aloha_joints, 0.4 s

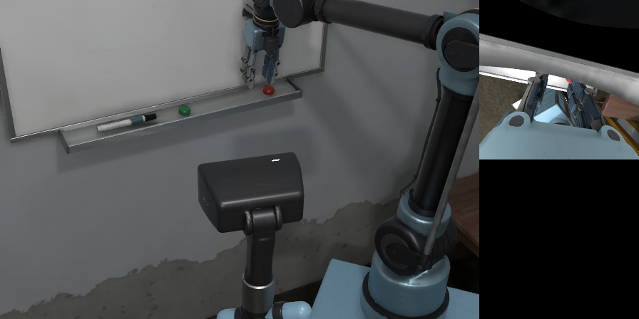R joints -61 -6 99 -3 80 16, 525 458 991, 12 12 -99, 71 -70 0, 44. Camera -1130 -63 1970, 77 26 -58, 33 -94 1
[-1.070, -0.100, 1.729, -0.055, 1.399, 0.283, 0.37]

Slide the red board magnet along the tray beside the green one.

[-1.012, -0.111, 1.752, -0.056, 1.397, 0.226, 0.37]
